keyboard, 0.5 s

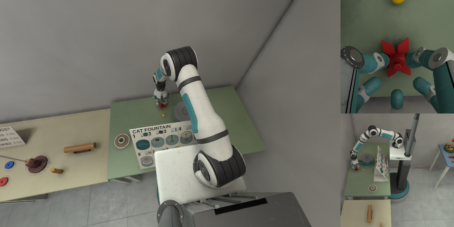R -65 885 627, 0 100 0, -69 0 73, 45, tips 0 -30 146, 29 -9 146, 18 25 146, -18 25 146, -29 -10 146. Base. Head -10 60. Camera 956, 0 87 50, 100 0 0

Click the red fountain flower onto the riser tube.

> a1 f29 x12 thumb 0 7 0 index -7 2 0 middle -3 -5 0 ring 4 -5 0 little 8 2 0
